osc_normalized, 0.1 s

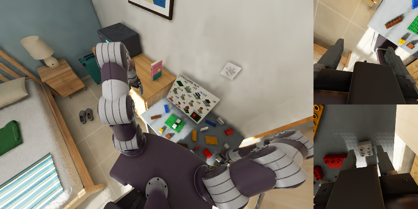R 285 -377 41, -1 1 -100, -37 -93 0, 48. L 390 394 325, 0 0 -100, 0 -100 0, 94. Base. Camera 4 30 937, 48 23 -85, 43 -90 0

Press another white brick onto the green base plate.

[0.001, 0.004, -0.039, 0.000, 0.000, 0.000, -0.01, 0.000, 0.000, 0.000, 0.000, 0.000, 0.000, -1.00, 0.000, 0.000, 0.000]
